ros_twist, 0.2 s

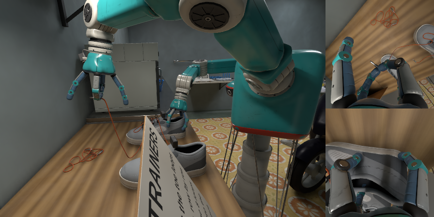R 369 172 54, 9 39 -92, -99 16 -3, 91, tips 0 -57 123, 59 0 123, 0 48 123, -54 0 123. L 465 505 255, 14 10 -98, 59 -81 0, 0, tips 0 5 111, 76 0 122, 0 -8 111, -75 0 122. Base. Camera 100 817 364, 43 -85 -30, -89 -45 -3

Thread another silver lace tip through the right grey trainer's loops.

right_twist: {linear: {x: 0.000, y: 0.000, z: 0.000}, angular: {x: 0.00, y: 0.00, z: 0.00}}
right_gripper: {position: 0.077}
right_thumb: {thumb_x: 0.000, thumb_y: 0.000, thumb_z: -0.002}
right_index: {index_x: 0.000, index_y: 0.000, index_z: -0.005}
right_middle: {middle_x: 0.000, middle_y: 0.000, middle_z: 0.000}
right_ring: {ring_x: 0.000, ring_y: 0.000, ring_z: -0.005}
left_twist: {linear: {x: 0.038, y: -0.223, z: -0.132}, angular: {x: -0.14, y: 0.44, z: -1.39}}
left_gripper: {position: 0.000}
left_thumb: {thumb_x: 0.000, thumb_y: 0.000, thumb_z: 0.000}
left_index: {index_x: 0.000, index_y: 0.000, index_z: 0.000}
left_middle: {middle_x: 0.000, middle_y: 0.000, middle_z: 0.000}
left_ring: {ring_x: 0.000, ring_y: 0.000, ring_z: 0.000}
cmd_vel: {linear: {x: 0.000, y: 0.000}, angular: {z: 0.00}}
